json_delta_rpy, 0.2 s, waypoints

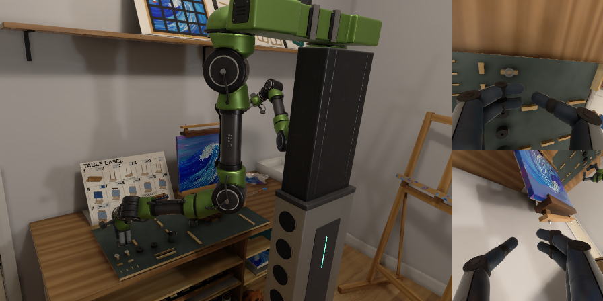R 653 -315 486, 42 70 -58, -68 67 31, 30, tips 0 -25 146, 12 23 146, -12 23 146. L 426 435 65, 27 4 -96, 96 0 27, 11, tips 0 14 129, 12 -14 130, -12 -14 130. Base. Camera -619 762 773, 75 -59 -29, -61 -79 6

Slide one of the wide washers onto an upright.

{"right": {"position": {"x": 0.2, "y": 0.8, "z": 0.1}, "thumb": {"thumb_x": 0.0, "thumb_y": 0.3, "thumb_z": 0.1}, "index": {"index_x": 0.0, "index_y": 0.1, "index_z": -0.1}, "middle": {"middle_x": 0.0, "middle_y": 0.1, "middle_z": -0.1}}, "left": {"position": {"x": -26.1, "y": 21.9, "z": -6.9}, "rotation": {"roll": -2.4, "pitch": 7.3, "yaw": -0.6}, "thumb": {"thumb_x": 0.0, "thumb_y": 0.9, "thumb_z": 0.7}, "index": {"index_x": 0.0, "index_y": -0.3, "index_z": 0.5}, "middle": {"middle_x": 0.0, "middle_y": -0.3, "middle_z": 0.5}}}
